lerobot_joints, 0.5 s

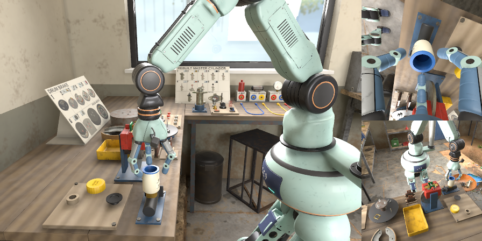R joints -13 26 104 -3 42 33, 465 106 135, 0 0 -100, 95 -32 0, 63, tips 0 -40 147, 34 20 147, -34 20 147. Torso joints 279. Base. Camera 421 731 486, -6 -95 -32, -100 6 0
{"j1.pos": -12.5, "j2.pos": 26.0, "j3.pos": 104.0, "j4.pos": -2.6, "j5.pos": 42.4, "j6.pos": 33.2, "grip.pos": 44, "thumb_x.pos": 0.0, "thumb_y.pos": -39.8, "thumb_z.pos": 147.0, "index_x.pos": 34.2, "index_y.pos": 19.7, "index_z.pos": 146.8, "middle_x.pos": -34.1, "middle_y.pos": 19.7, "middle_z.pos": 146.7, "t1.pos": 279.0, "forward.pos": 0.0, "left.pos": 0.0, "turn_left.pos": 0.0}

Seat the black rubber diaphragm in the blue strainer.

{"j1.pos": -11.8, "j2.pos": 26.0, "j3.pos": 98.6, "j4.pos": -2.2, "j5.pos": 47.8, "j6.pos": 32.0, "grip.pos": 44, "thumb_x.pos": 0.0, "thumb_y.pos": -39.9, "thumb_z.pos": 147.0, "index_x.pos": 34.2, "index_y.pos": 19.9, "index_z.pos": 146.7, "middle_x.pos": -34.3, "middle_y.pos": 20.2, "middle_z.pos": 146.7, "t1.pos": 279.0, "forward.pos": -0.1, "left.pos": 0.0, "turn_left.pos": 0.0}
